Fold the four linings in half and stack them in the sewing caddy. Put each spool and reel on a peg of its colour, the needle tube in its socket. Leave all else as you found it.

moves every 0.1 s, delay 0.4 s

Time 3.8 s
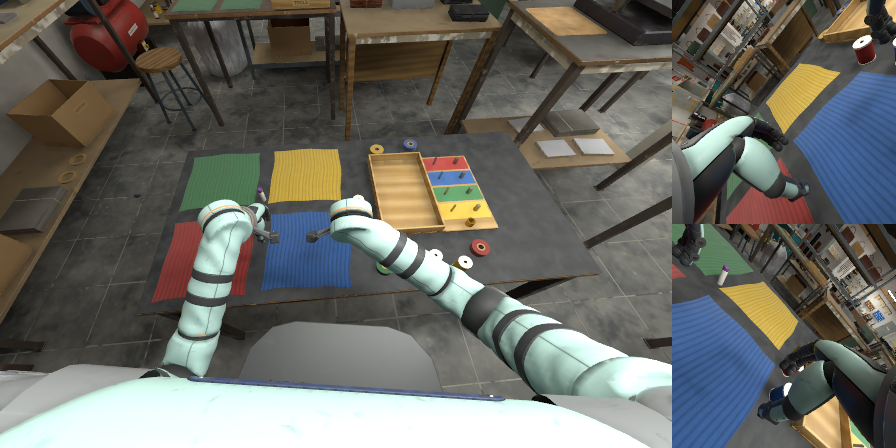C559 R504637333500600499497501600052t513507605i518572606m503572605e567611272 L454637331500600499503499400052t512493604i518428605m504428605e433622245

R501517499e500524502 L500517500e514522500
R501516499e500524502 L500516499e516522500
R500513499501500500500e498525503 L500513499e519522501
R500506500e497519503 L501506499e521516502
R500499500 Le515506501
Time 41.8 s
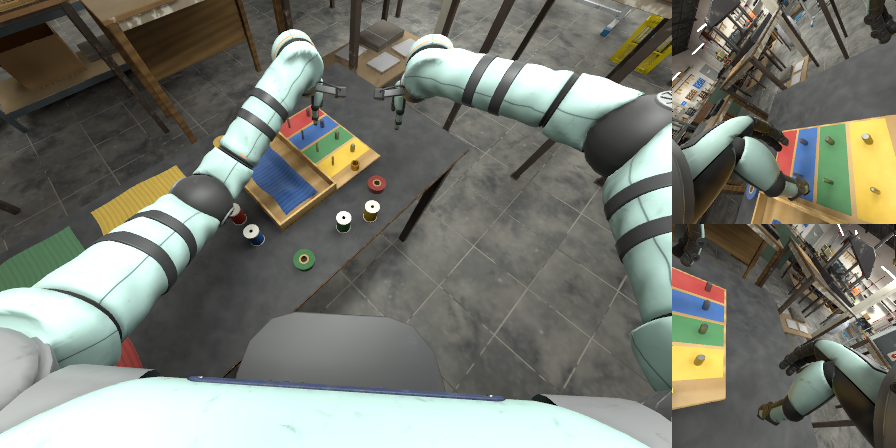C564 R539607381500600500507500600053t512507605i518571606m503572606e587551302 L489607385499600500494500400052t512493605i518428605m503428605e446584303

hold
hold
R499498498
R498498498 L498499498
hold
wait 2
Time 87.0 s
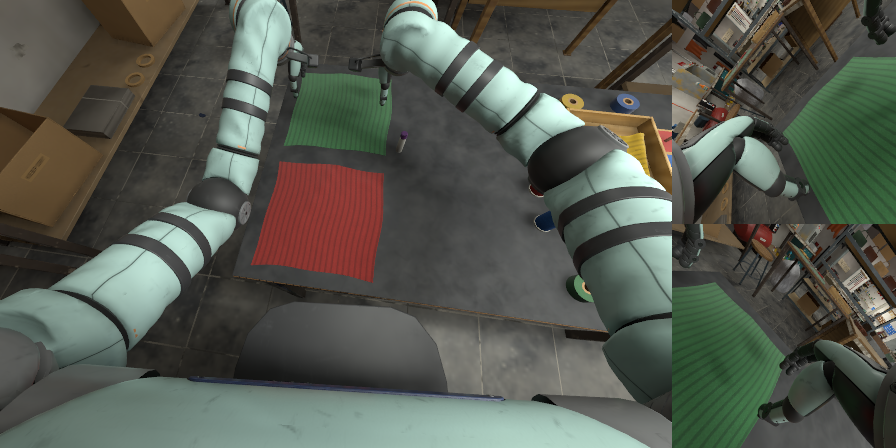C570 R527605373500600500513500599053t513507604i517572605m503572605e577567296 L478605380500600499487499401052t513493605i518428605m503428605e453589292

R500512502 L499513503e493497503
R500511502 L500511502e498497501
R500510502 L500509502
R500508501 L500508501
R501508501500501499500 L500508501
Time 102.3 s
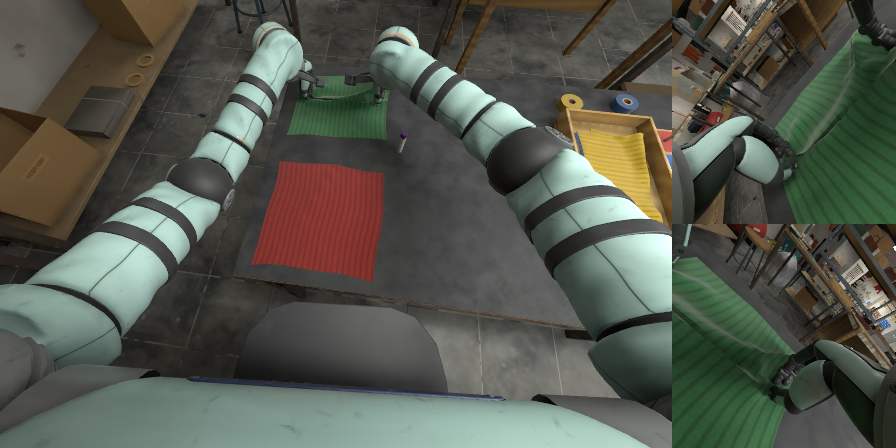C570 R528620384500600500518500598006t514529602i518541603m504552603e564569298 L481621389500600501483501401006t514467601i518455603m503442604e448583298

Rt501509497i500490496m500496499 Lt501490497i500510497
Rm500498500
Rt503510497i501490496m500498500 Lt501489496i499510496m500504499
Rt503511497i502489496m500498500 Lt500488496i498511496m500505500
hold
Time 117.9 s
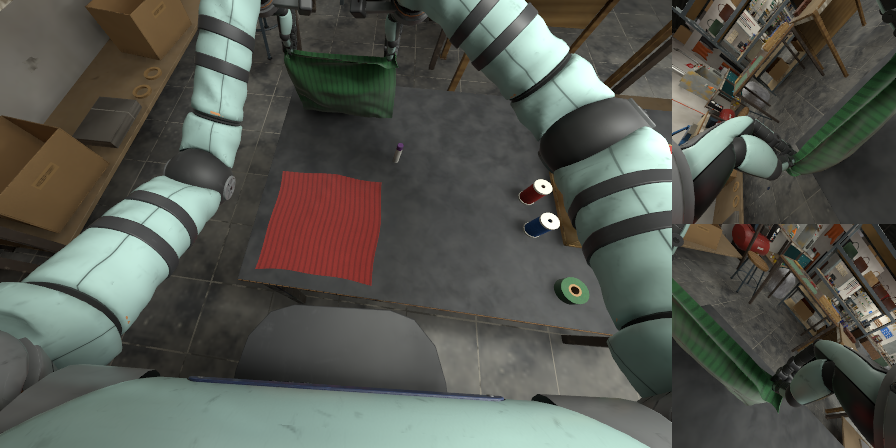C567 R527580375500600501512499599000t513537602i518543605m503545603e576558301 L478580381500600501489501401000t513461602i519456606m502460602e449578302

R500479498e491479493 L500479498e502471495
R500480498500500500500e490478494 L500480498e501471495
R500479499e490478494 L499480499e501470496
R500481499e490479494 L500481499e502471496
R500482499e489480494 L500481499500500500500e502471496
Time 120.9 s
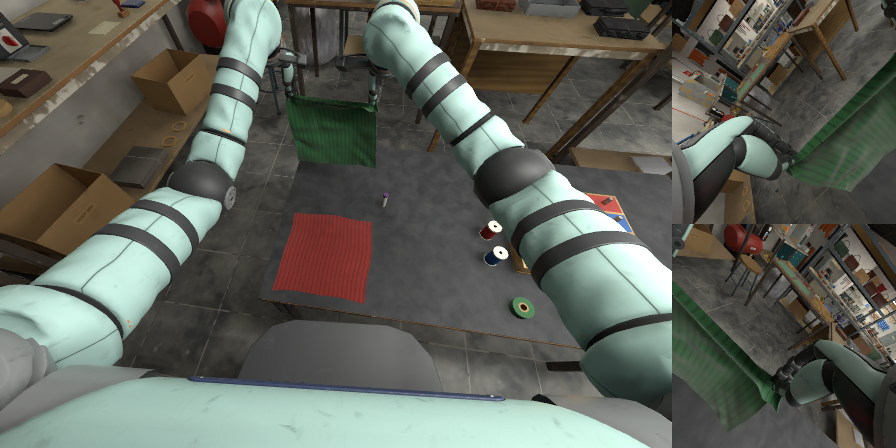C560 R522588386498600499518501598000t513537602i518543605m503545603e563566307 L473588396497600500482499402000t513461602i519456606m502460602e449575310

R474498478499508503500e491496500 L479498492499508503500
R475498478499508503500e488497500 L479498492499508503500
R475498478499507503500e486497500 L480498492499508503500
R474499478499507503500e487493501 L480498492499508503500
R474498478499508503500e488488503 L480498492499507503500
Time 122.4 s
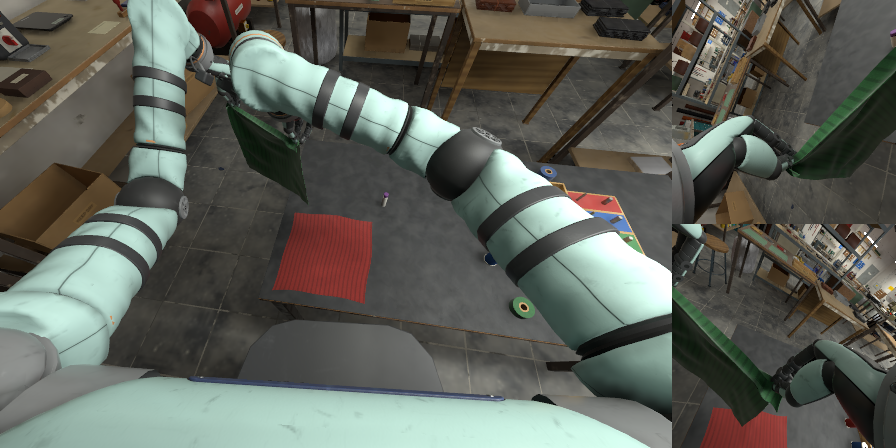C560 R479588354481598500557511582000t513537602i518543605m503545603e543559307 L440588386480598500443488419000t512461602i519456606m502459603e428580307

R488498490500504501500e489485497 L493498495500504501500
R491498492499503501500e491489497 L494497495500503502500
R494498493499502501500e493493498 L496497496500502501500
R498498495500501501500 L499498498
hold
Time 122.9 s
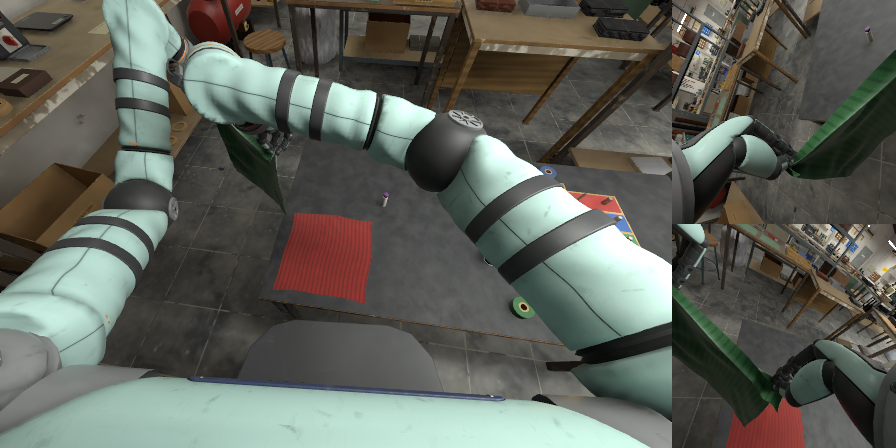C560 R468588347477597501564514575000t513537602i518543605m503545603e534552306 L433588383477597501436485425000t512461602i519456606m502459603e424580306

L501497499500500501500
hold
L501498498
hold
hold
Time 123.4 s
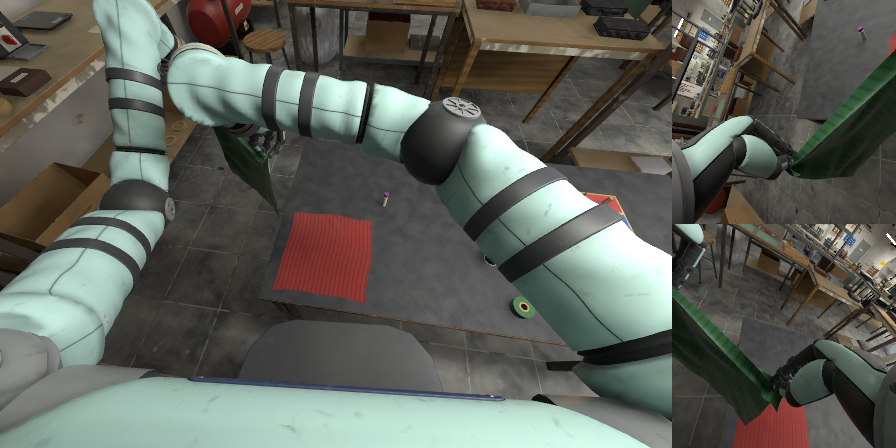C560 R465588345476597501566515574000t513537602i518543605m503545603e532548305 L431587382476597501434485426000t512460602i519456606m502459603e423580306

hold
hold
hold
hold
B500498496
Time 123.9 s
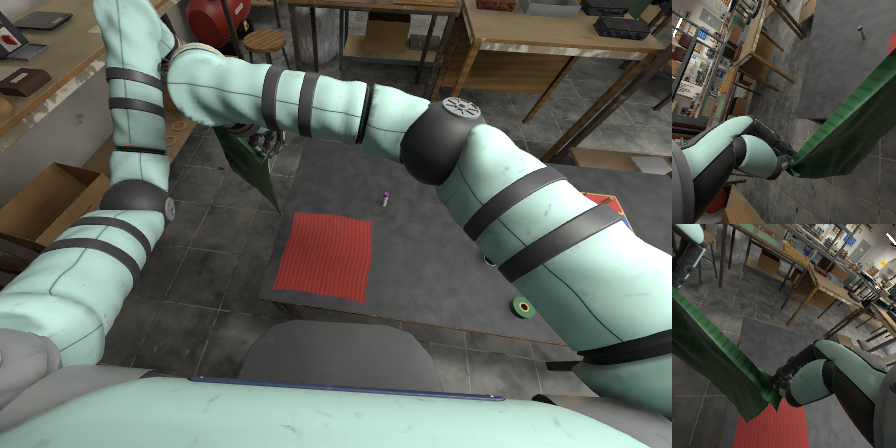C560 R465588345476597501566515574000t513537602i518543605m503545603e532548305 L431587382475597501434484426000t512460602i519456606m502459603e423580306

B499492484
B499484469
B498477455
B497472444
B496468436
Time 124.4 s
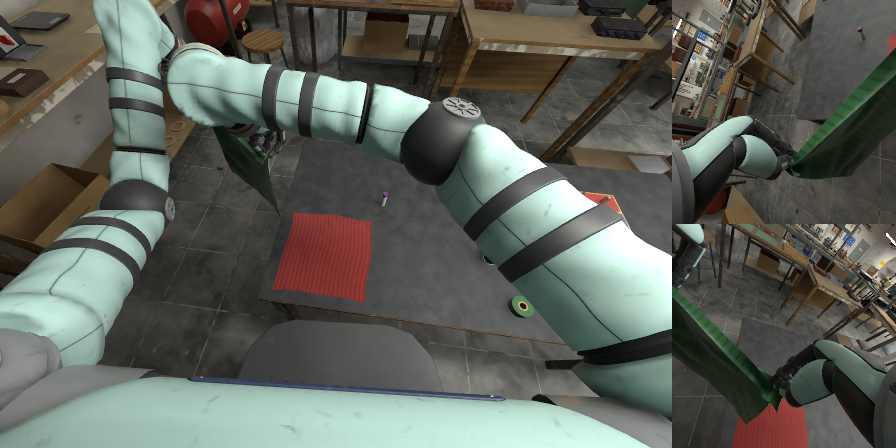C560 R466588345476597501566515574000t513537602i518543605m503545603e532548305 L431587382476597501434484426000t512460602i519456606m502459603e423580305

B496465431
L499498497500500500500 B496465431
B497468435
B497472443
B498476453
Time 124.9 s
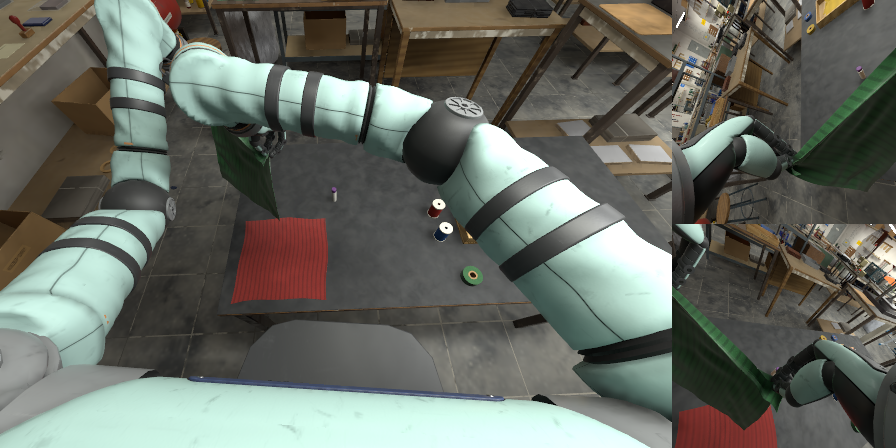C560 R466588345476597501566516574000t513537602i518543605m503545603e528548306 L431587382475597501434484427000t512460602i519456606m502459603e419580303

B499483466
B499491482
B501496491
B505496487
L498499500 B507494481
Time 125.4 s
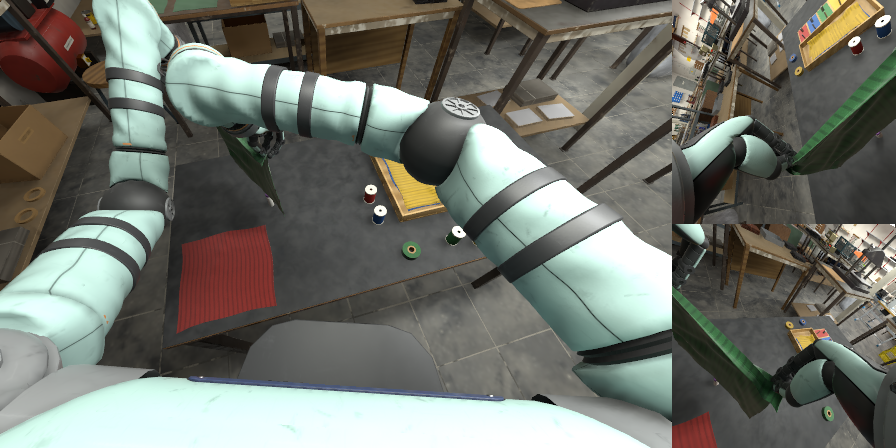C560 R465588345476597501566516574000t512537602i518543605m503545603e528548305 L430587382475597501434484426000t511460602i519457606m502458603e419580305

B506494484
hold
B501499498
B501500498
B501499496
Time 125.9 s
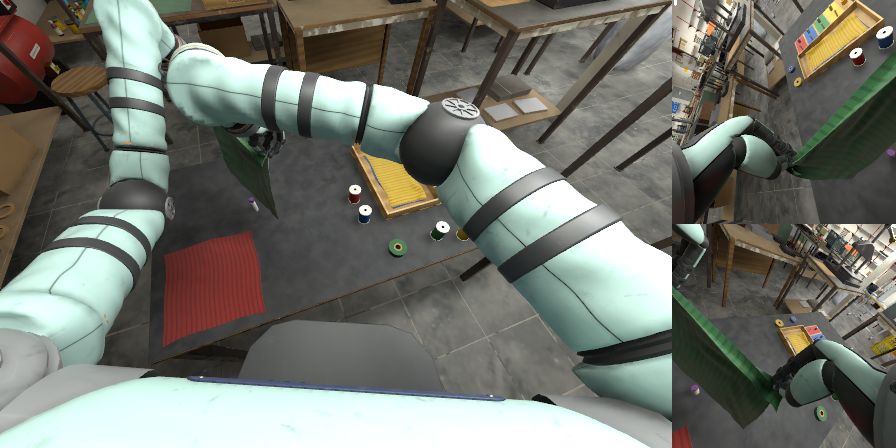C560 R466588346476597501566515574000t512537602i518543605m503545603e532548305 L431588382476597501434484427000t511460602i519457606m502458603e423580305

B502498494
B503498493
B503497492
B503497490
B504497489
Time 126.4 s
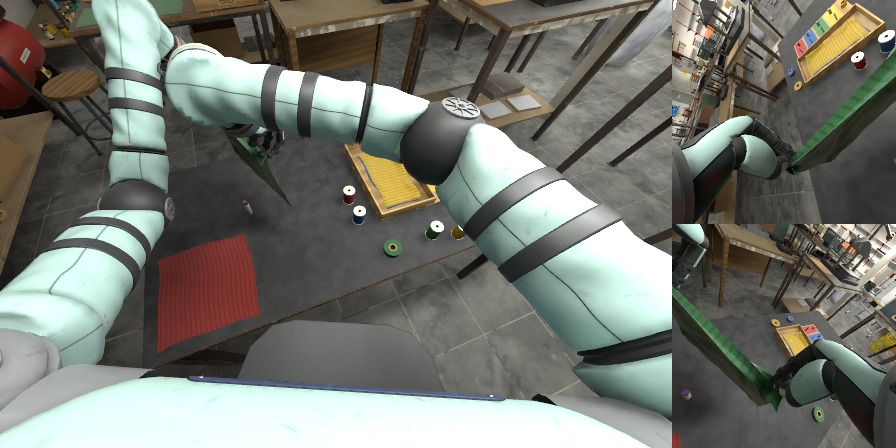C560 R465588345476597501566515574000t512537602i518543605m503545603e532548306 L431587382476597501434484426000t511460602i519457606m502458603e423580306

B505496488
B505495487
B505495486
B505495485
B506495484
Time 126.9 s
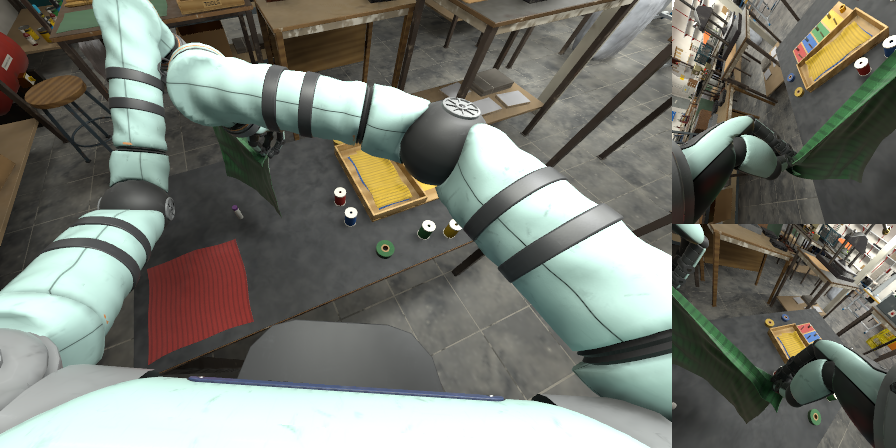C560 R465588345476597501566515574000t512537602i518543605m503545603e531548305 L431587382475597501434484427000t511460602i519457606m502458603e422580305

B506494484
B506494483
B506494483
B507494483
B507494483
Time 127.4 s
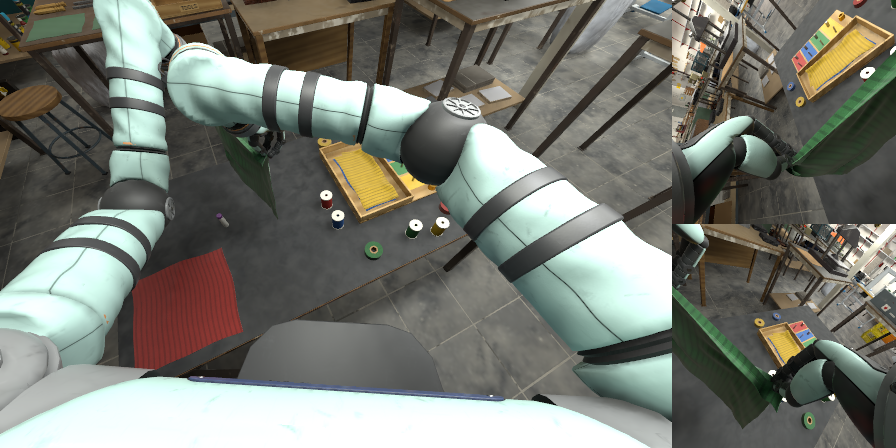C560 R465588345476597501566516574000t512537602i518543605m503545603e531548305 L431587382475597501434484427000t511460602i519457606m502458603e422580305

B506495483
B506495483
B506494483
B506494483
B506495484
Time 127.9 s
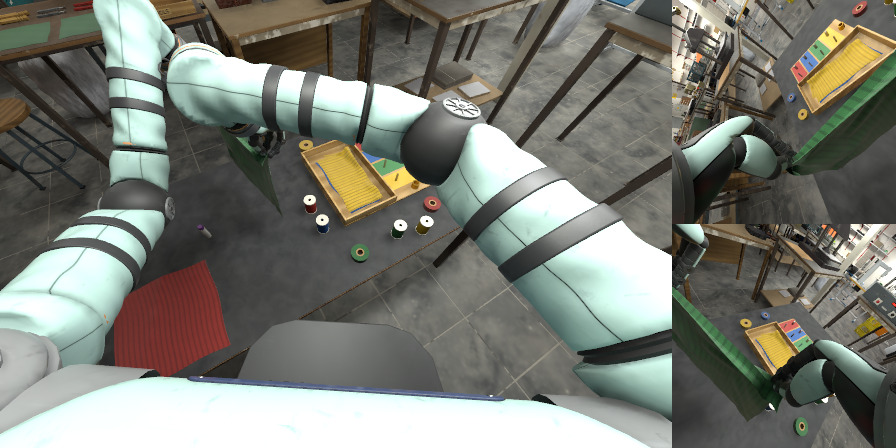C560 R465588345476597501566516574000t512537602i518543605m503545603e531548305 L431587382475597501434484427000t511460602i519457606m502458603e422580305

B506495485
B505495486
B505495487
B504496488
B504497489
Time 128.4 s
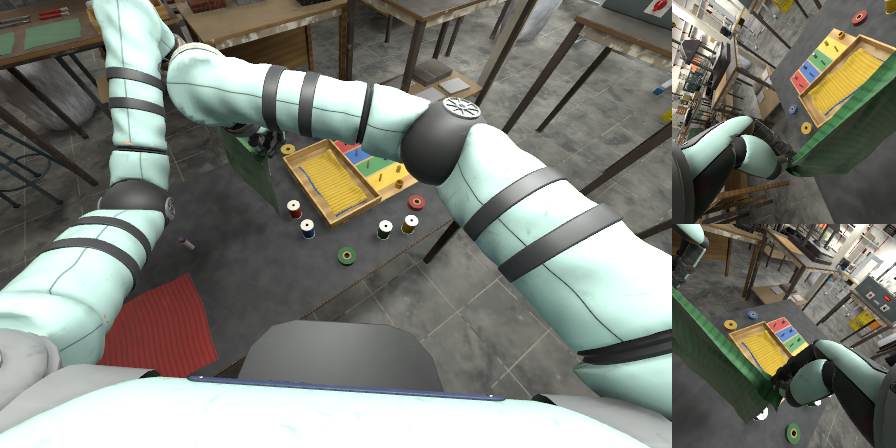C560 R465588345476597501566516574000t512537602i518543605m503545603e531548305 L431587382475597501434484427000t511460602i519457606m502458603e422580305

B504497490
B503497492
hold
hold
hold
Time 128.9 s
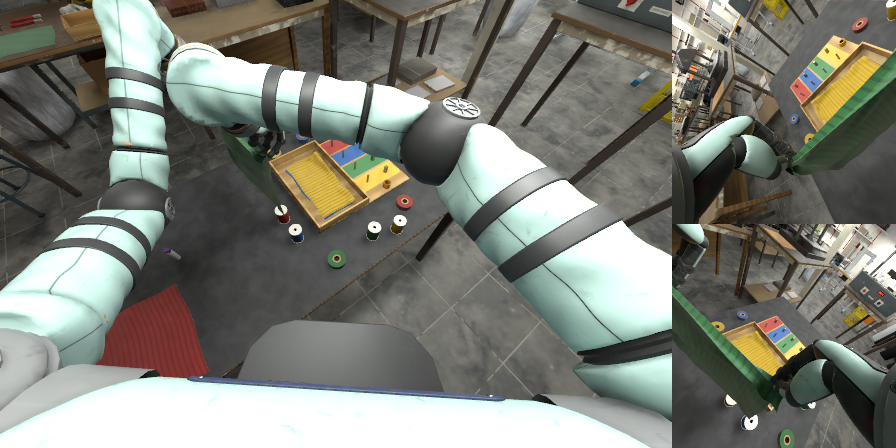C560 R465588345476597501566515574000t512537602i518543605m503545603e531548305 L431587382475597501434484426000t511460602i519458606m502458603e422580305

hold
hold
hold
hold
hold
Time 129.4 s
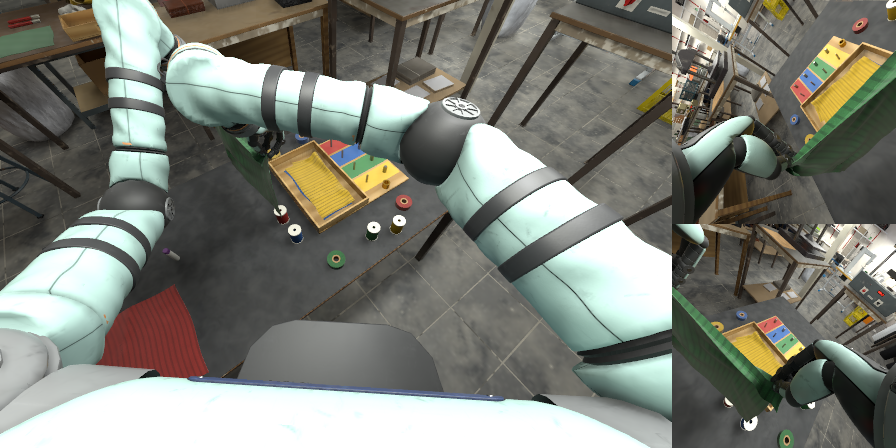C560 R465588345476597501566515574000t512537602i518543605m503545603e531548305 L431587382475597501434484426000t511460602i519458606m502458603e422580306

hold
hold
hold
hold
hold
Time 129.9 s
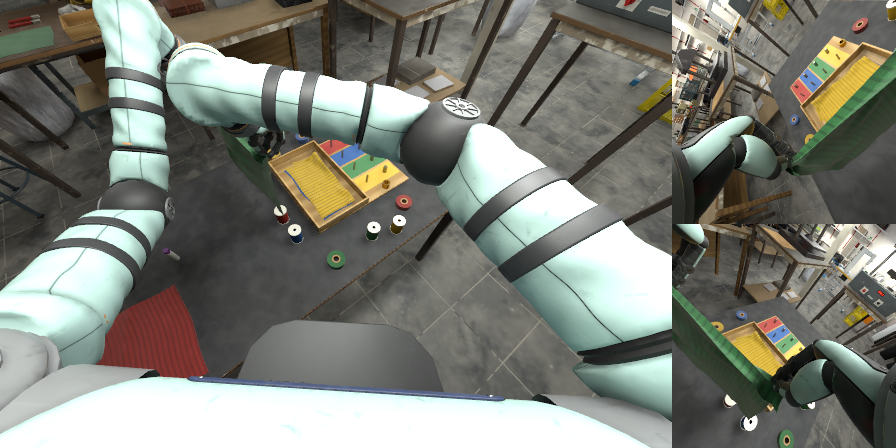C560 R465588345476597501566515574000t512537602i518543605m503545603e531548305 L431587382475597501434484426000t511460602i519458606m502458603e422580306

hold
hold
hold
hold
hold
hold
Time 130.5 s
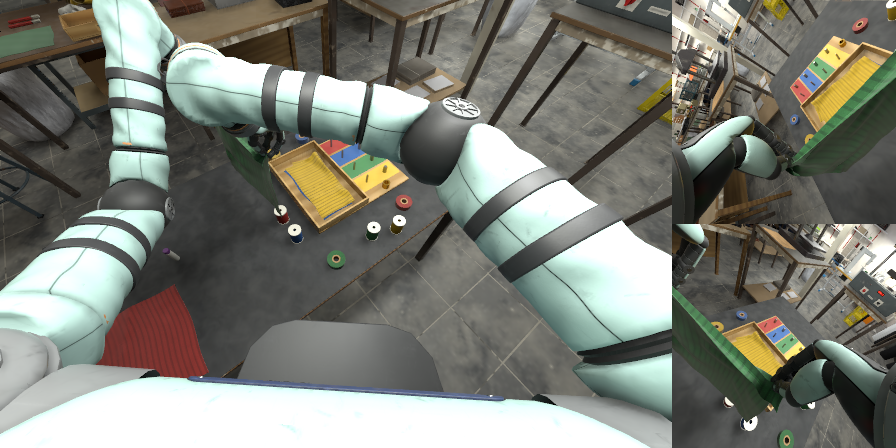C560 R465588345476597501566515574000t512537602i518543605m503545603e531548305 L431587382475597501434484426000t511460602i519458606m502458603e422580306

B500499499
B499493496
B499486493
B499485493
B501491494
B507492485
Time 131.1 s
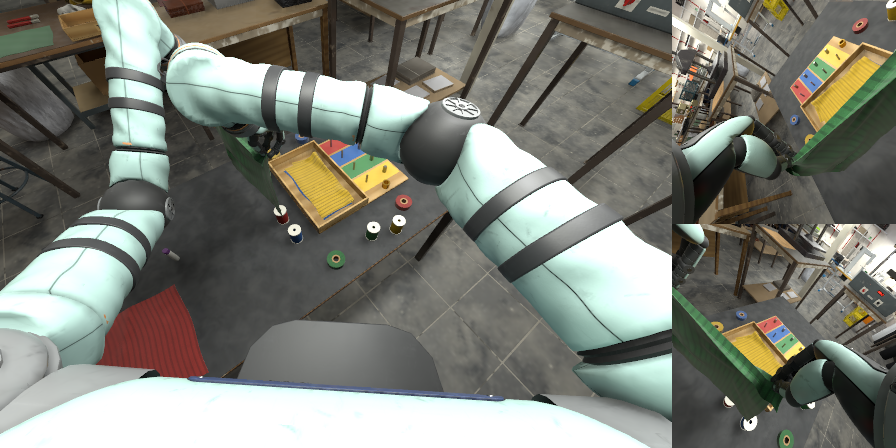C560 R465588345476597501566515574000t512537602i518543605m503545603e532548305 L431587382476597501434484426000t511460602i519458606m502458603e423580306

B514485470
Rt505527484 B519481461
B518483464
Ri497476487 B511489478
hold
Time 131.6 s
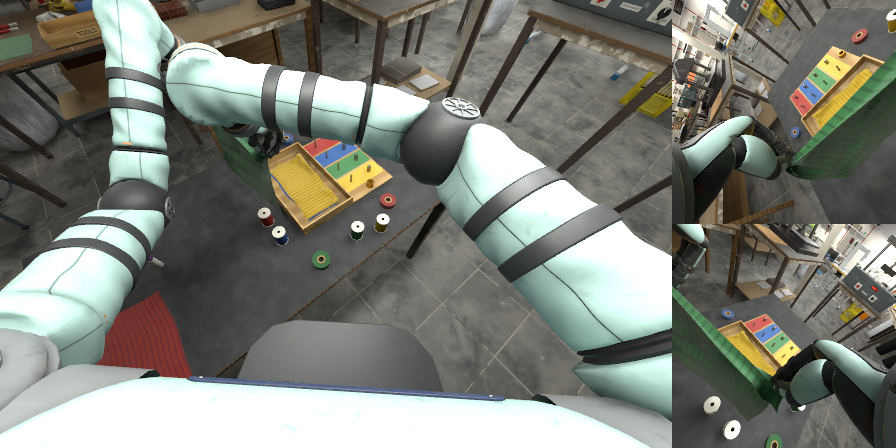C560 R465587346476597501566515574000t512537602i518543605m503545603e530548306 L431587383476597501434485426000t511460602i519458606m502458603e421580306

hold
Ri497476486m501491496
Rt505528484
hold
hold
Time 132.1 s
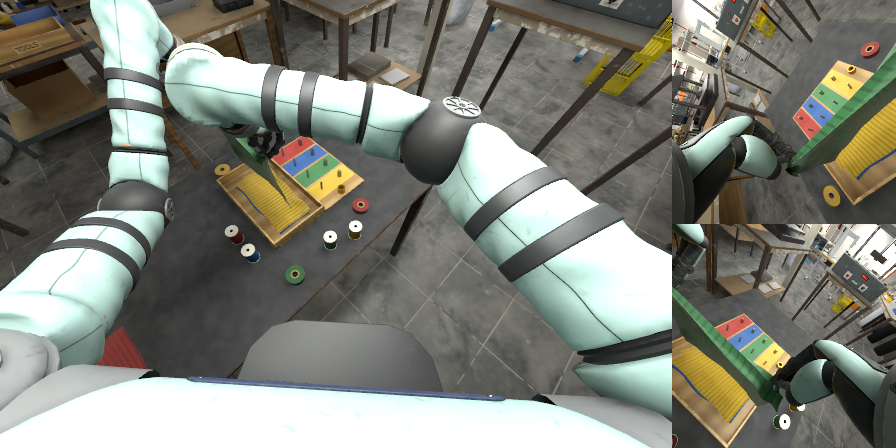C560 R464588344475597501566516574000t512537602i518542606m503545603e529547303 L430587381475597501434483426000t511460602i519458605m502458604e420580303

Rt505528483i496475486
hold
Rm500490495
hold
Rm501490495
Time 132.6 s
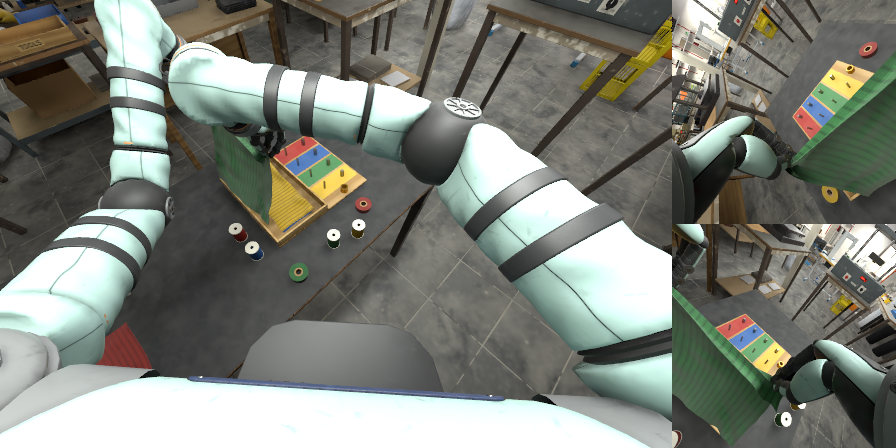C560 R465588345476597501566516574000t513538602i518543606m504545604e531548304 L431587382475597501434484427000t511460602i519458605m502458604e422580305

Rt505528483
hold
R502499499 L502499499
R501505498i496475485e500501502 L501505498e492504500
R501514498e501504505 L500514498e483511500
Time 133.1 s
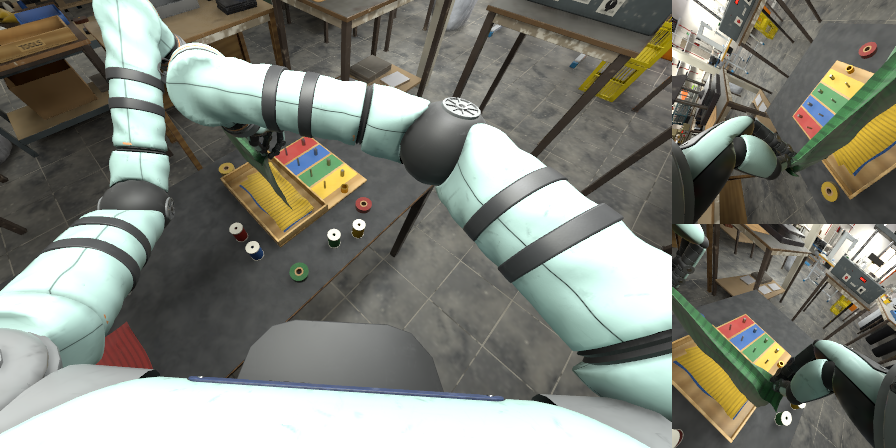C560 R465588345476597501566515574000t512538602i519542606m502544604e532548305 L431587382476597501434484426000t511460602i519458605m502458604e423580306

R501521500t505528483m501490495e502508507 L500522499e479516500
R501524501499500500500e501508507 L500525501499500500500e478516500
R501522499e501508507 L501522500e478515501
R502518498500500500500i496474485m503491495e501506507 L501518498e477513500
R502512497e500501506 L500512497e475508500
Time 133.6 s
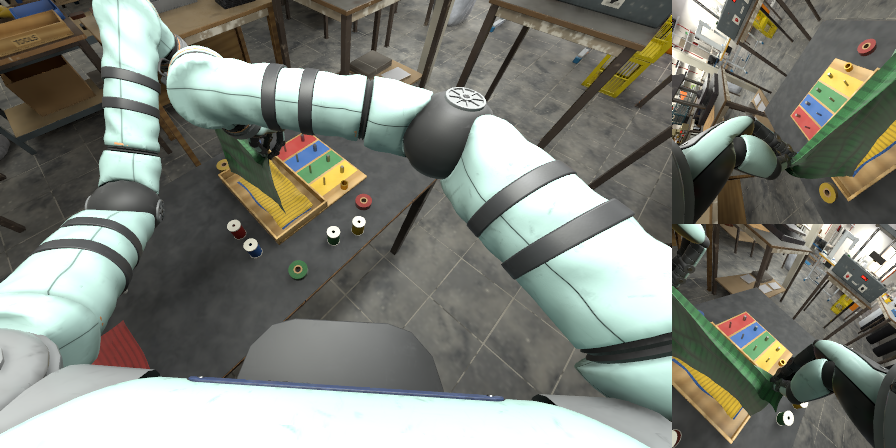C560 R465589344476597501566515574000t512538602i519542606m503544604e532546305 L431588381475597501434484426000t511460602i519458605m502458604e419580304

R501504497e499494504 L500504497501500499500e476499501
R501498498500500500500e498492500 L501497497e484493500
Le494493499
hold
L501499498
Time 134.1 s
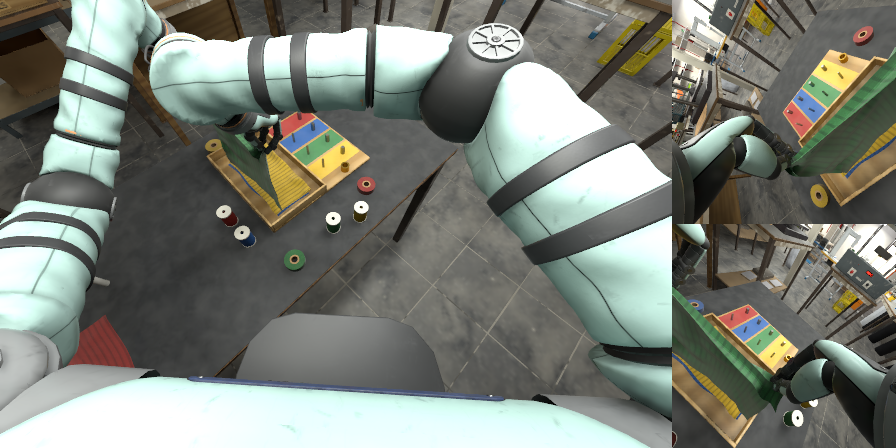C564 R465587337476597501566516574000t512539602i519543606m502544604e532534302 L430587374475597500434483426000t511460602i519458605m502458604e406573297

hold
hold
hold
hold
hold
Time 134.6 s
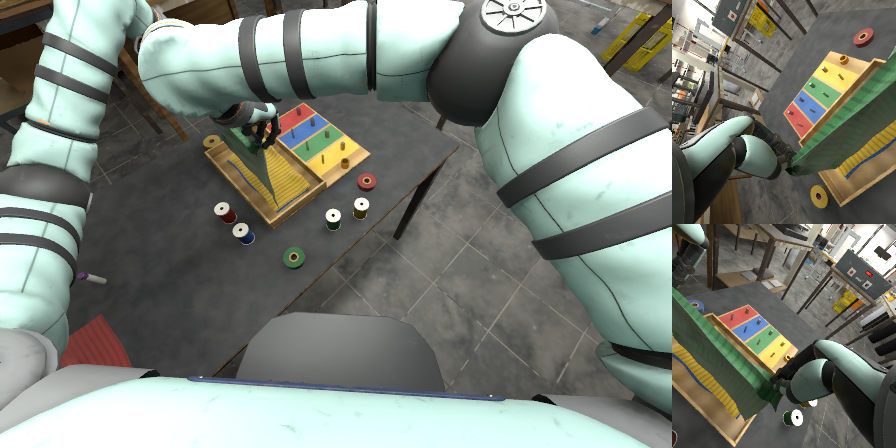C564 R465585337476597501566516574000t512539602i519543606m502544604e532530302 L430584373476597501434484426000t511460602i519458605m502458604e401570296

hold
hold
hold
hold
hold
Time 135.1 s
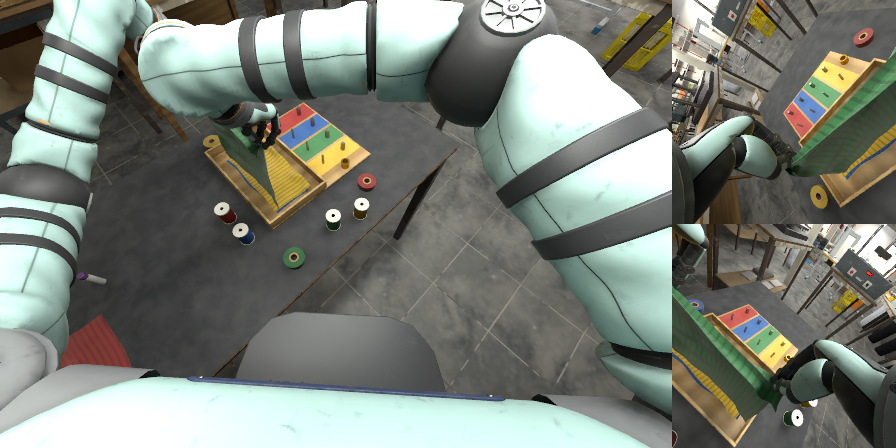C564 R465585337476597501566516574000t512539602i519543606m502544604e532530301 L430584373476597501434484426000t511460602i519458605m502458604e401570296

hold
hold
hold
hold
R499500498 L498498499
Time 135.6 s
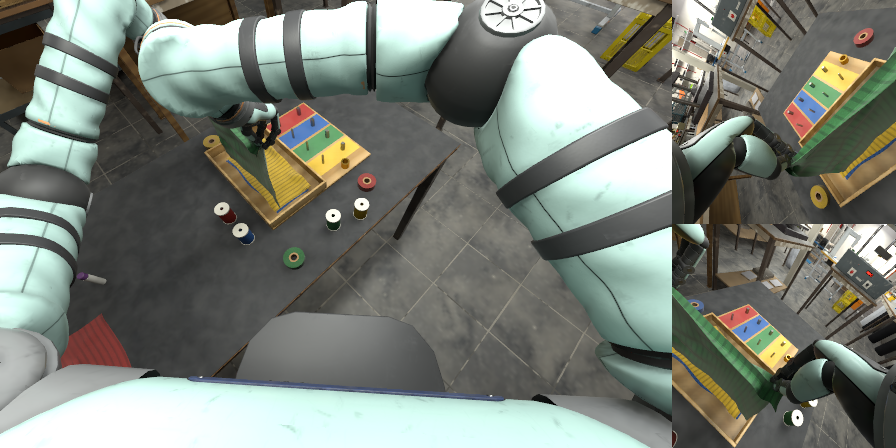C564 R465585337476597501566516574000t512539602i519543606m502544604e532530301 L430585373476597501434484426000t511460602i519458605m502458604e401570296

R495502497 L495497499
R491504497 L491498498
R489506497 L489498497
R490508497 L489499497
R491507497 L490500497
R494506496 L494502497
R497505496e496510498 L497503496
R500503497e499511500 L499503497
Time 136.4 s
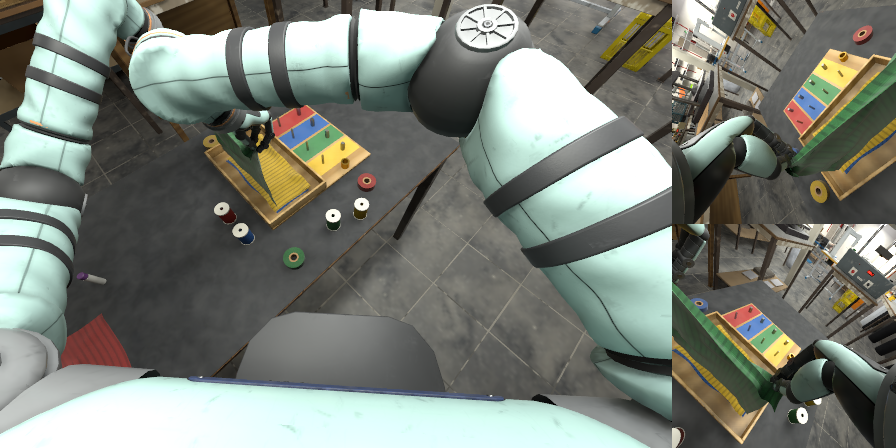C564 R461587336476597501566516574000t512539602i519543606m502544604e528532300 L427584373476597501434484426000t511460602i519458605m502458604e399569295

R502503498e500506500 L501502499
R504504500e500502500 L503503501
R506504503e502501501 L505504503
R508504505e503498501 L508504505
R510505507e504497502 L510504507
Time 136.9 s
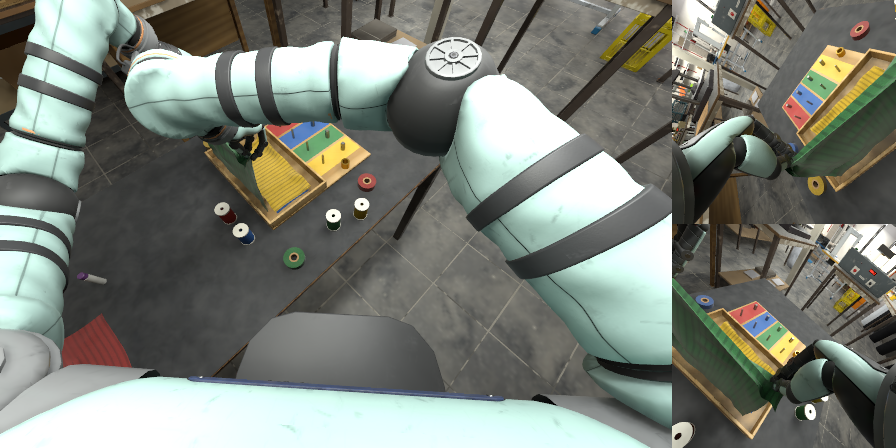C564 R458591335476597501566516574000t512539602i519543606m502544604e525537299 L423587372476597501434484426000t511460602i519458605m502458604e398571293

R511506508e506499502 L511505508501501500500
R512507509 L512508509
R514508510 L512508510
R515511510 L514510511
R515513511 L515512512
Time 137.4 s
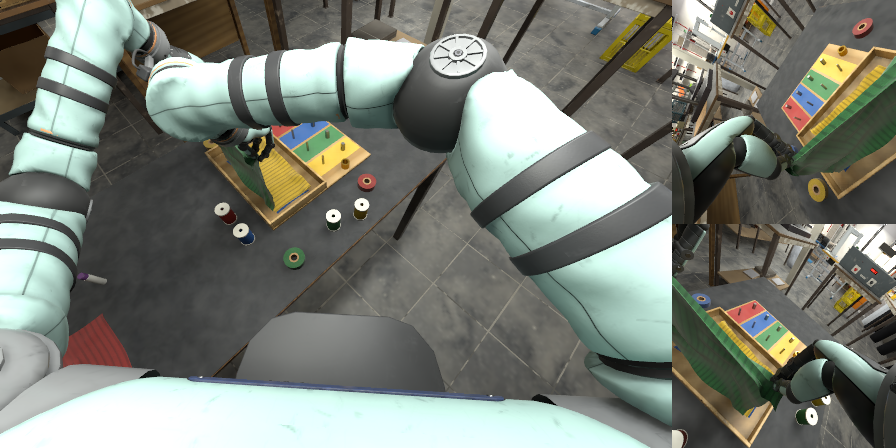C564 R460595338476597501566516574000t512539602i519543606m502544604e526536299 L426590375476597501434484426000t511460602i519458605m502458604e401572295

R516514513 L515514512
R516517513 L516516513
R517518513 L516517513
R517518513 L516517512
R516518512e509520502 L515518512
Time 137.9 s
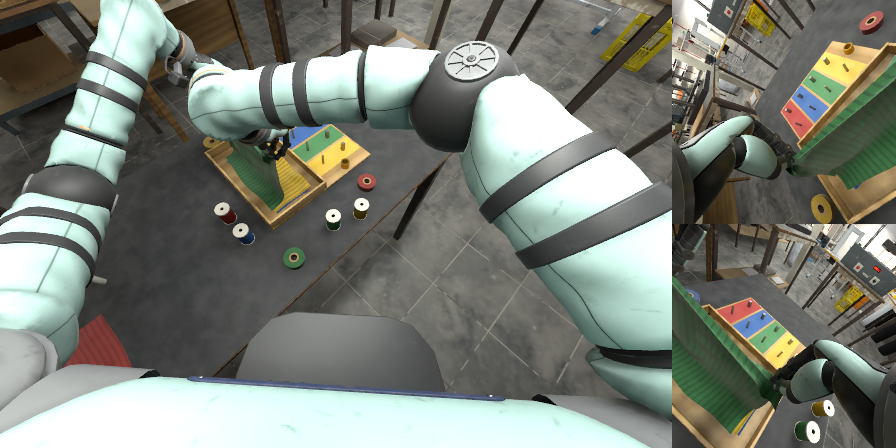C564 R467601344476597501566516574000t512539602i519543606m502544604e531539302 L433596381476597501434484427000t511460602i519458605m502458604e408573299

R514517510e507519501 L513517511
R512516509 L512515509
R510513507 L509512506
R508511504 L507510504
R505508502 L505507502
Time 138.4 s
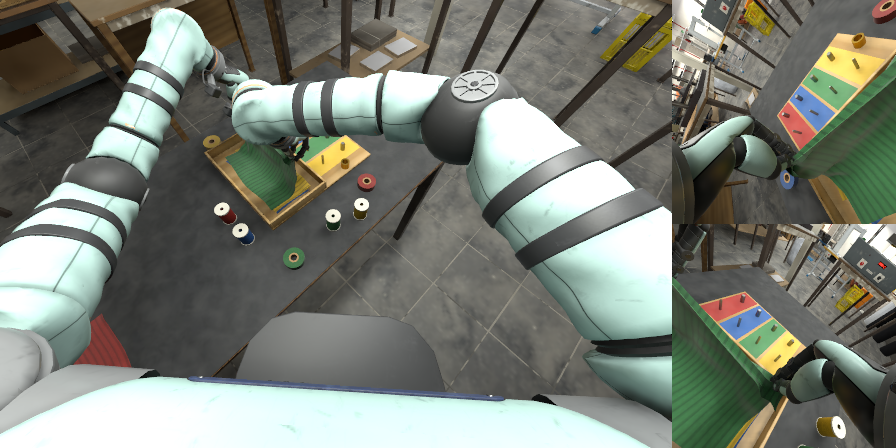C564 R475612352476597501566516574000t512539602i519543606m502544604e537547304 L441607389476597501434484427000t511460602i519458605m502458604e418574303

R503505500 L502503500
L501501498
R501499498
hold
hold
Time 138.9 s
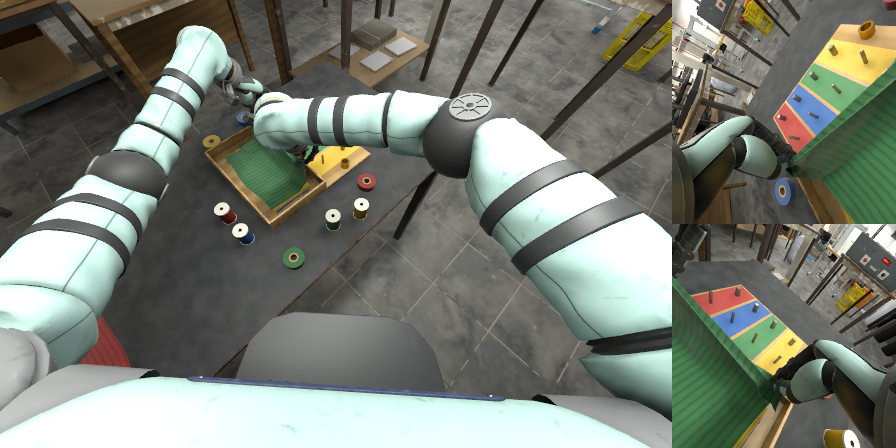C564 R480619356476597501566516574000t512539602i519543606m502544604e538552304 L445614393476597501434484427000t511460602i519458605m502458604e424574305

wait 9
R502501499 L501500499
R502503499 L501502499
R501503498 L500504498
R500503497 L499505497
R498503495 L497505495
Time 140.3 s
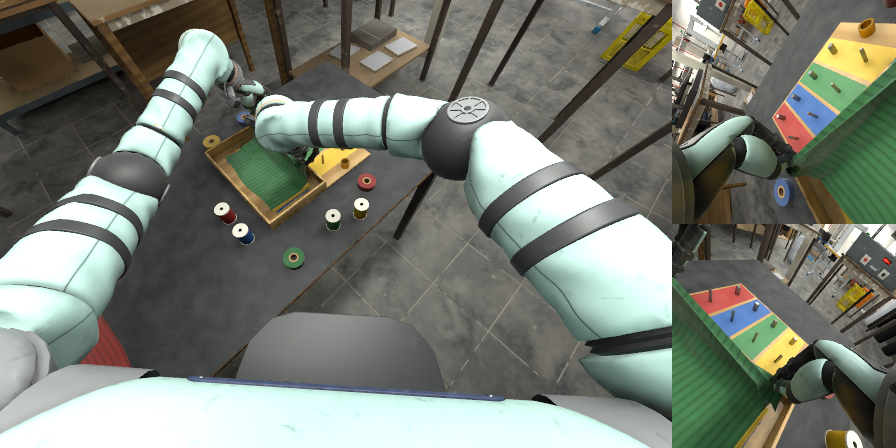C564 R480620356476597501566516574000t512539602i519543606m502544604e538553303 L446615393476597501434485427000t511460602i519458605m502458604e424574305

R496503493 L494504492
R494503492 L491504489
R493504490 L489506487
R492504489 L487507486
R491503489 L487508486
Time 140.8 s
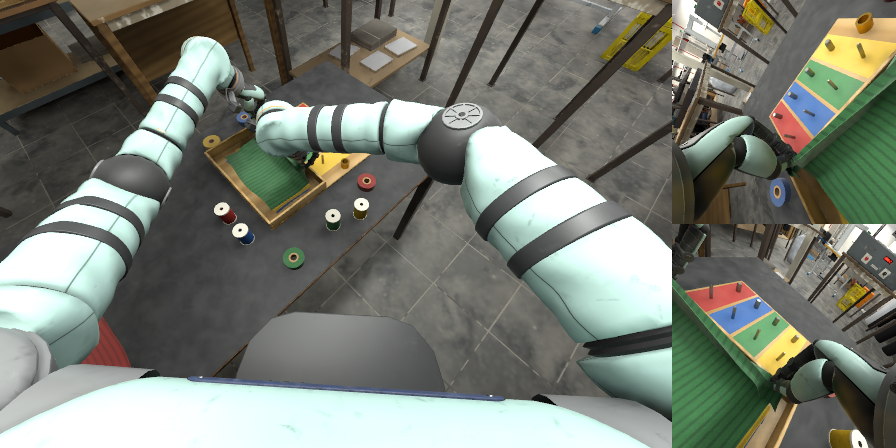C564 R479623355476597501566516574000t512539602i519543606m502544604e537554303 L445619392476597501434484427000t511460602i519458605m502458604e424576304

R490503489 L486508485
R490504488 L486507485
R490504487 L486507486
R490504488 L487506486
R491503490 L489505488
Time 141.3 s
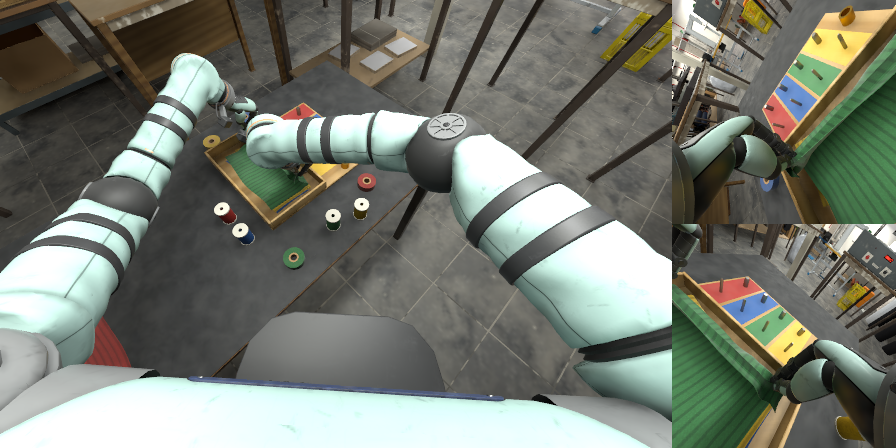C564 R474626351476597501566516574000t512539602i519543606m502544604e534556301 L438623386476597502434485427000t511460602i519458605m502458604e417582299

R494501491 L491504490t506474484
R496500492 L494502492
R497499495 L496501495
R499498497 L498500497
hold
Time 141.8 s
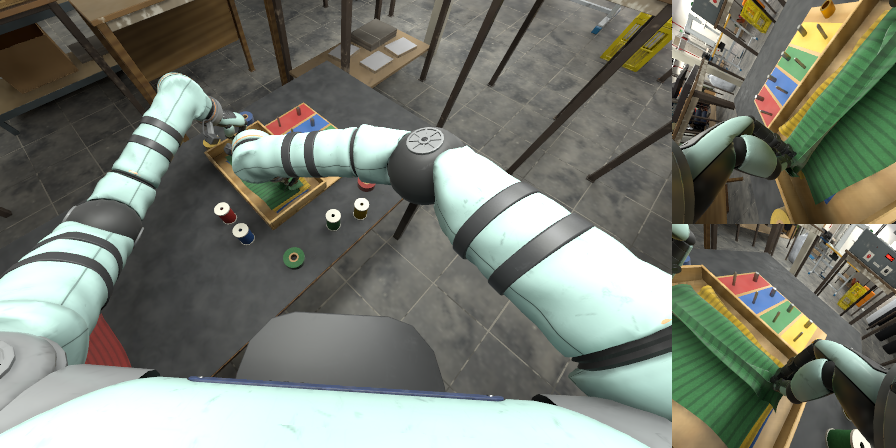C564 R468629346476597501566516574000t512539602i519543606m502544604e528559299 L431628379476597502434485427000t511460602i519458605m502458604e409586292

hold
hold
hold
hold
L500497499
R501494500501500500500 L501492501
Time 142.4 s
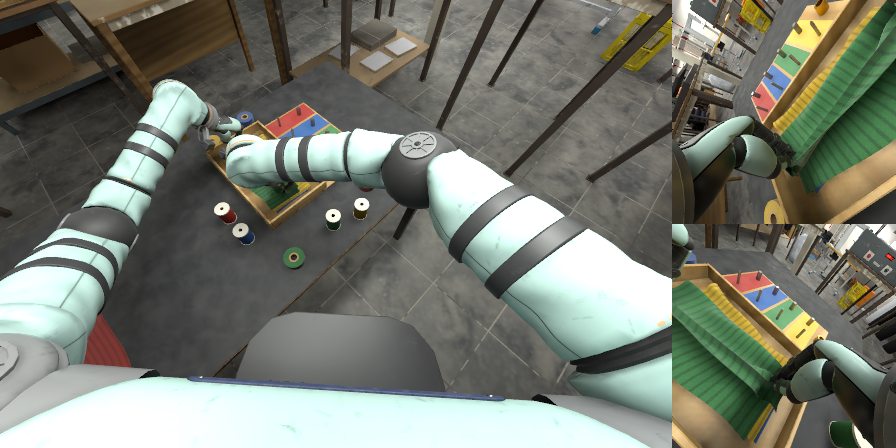C564 R466629344476597501566516574000t512539602i519543606m502544604e527559298 L429629377476597501434485427000t511459602i519458605m502458604e407587290

R502489503502500499500 L503486504501500499500
R506484505 L507479508502500498500
R510481507502501498500 L511475510502500498500
R512481509502501497500 L515474511502500498500
R513482510503500497500 L516475513503500497500
R515485511503500497500e506490504 L517479515504500497500
R515490512503500497500e505492503 L518485515504500497500
